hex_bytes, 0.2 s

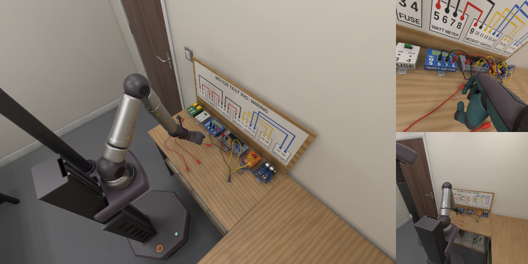R -76 974 660, -2 98 18, 99 0 11, 9, tips 17 30 106, 18 64 107, 6 43 74, -10 40 66, -21 39 60. Base. Camera 1862, -6 80 60, 100 7 0

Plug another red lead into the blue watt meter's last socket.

7C581F80F73C963A67E79800800800800800800800800800800800800800800800800800800
